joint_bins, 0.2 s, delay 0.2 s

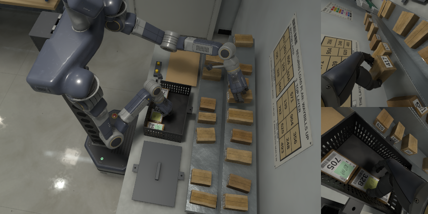R joints 21 16 -71 105 1 -100 53, 341 -15 89, -34 1 -94, 94 -4 -34, 64, tips 15 7 124, 24 86 125, 6 86 125, -10 41 66, -21 39 59. L joints 6 64 -32 46 53 -63 -78, 726 56 251, 52 8 -85, -15 99 0, 52, tips 15 -14 124, 24 -81 125, 6 -80 125, -10 -43 56, -22 -42 51. Torso joints 653. Base. Camera 448 -649 1312, -8 47 -88, 98 18 0

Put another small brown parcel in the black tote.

116 146 137 134 144 111 138 169 128 128 128 128 128 128 128 128 128 128 128 128 128 128 128 128 128 128 129 128 128 128 98 128 128 128 128 128 128 128 128 128 128 128 128 128 128 128 128 128 128 128
